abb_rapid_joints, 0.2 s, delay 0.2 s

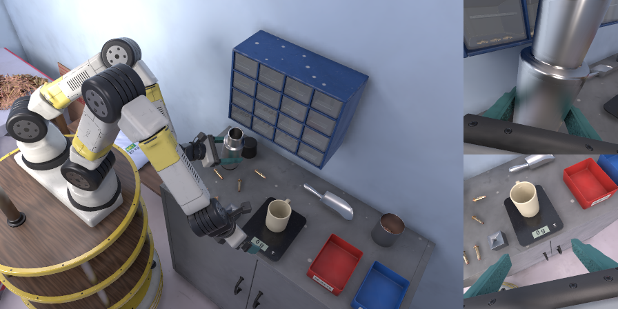R joints 70 13 -18 116 49 45 69, 239 -628 188, 49 -11 -87, -22 -98 0, 110. L joints -38 59 26 111 34 -67 125, 539 -381 138, 82 -47 -32, -56 -77 -31, 74. Camera -236 -893 1152, 55 38 -75, 61 -79 5
T_ROB_R: MoveAbsJ [70.0,12.8,-18.3,116.0,49.0,45.1,69.4], vmax, fine, tool0;
T_ROB_R: g_MoveTo 110.0;
T_ROB_L: MoveAbsJ [-37.8,59.2,25.9,111.2,33.7,-67.2,125.0], vmax, fine, tool0;
T_ROB_L: g_MoveTo 74.0;

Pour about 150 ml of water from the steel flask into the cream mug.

T_ROB_R: MoveAbsJ [70.0,12.8,-18.3,116.0,49.0,45.2,69.5], vmax, fine, tool0;
T_ROB_L: MoveAbsJ [-46.9,64.9,21.6,93.8,37.3,-59.1,107.5], vmax, fine, tool0;
T_ROB_L: g_MoveTo 63.6;
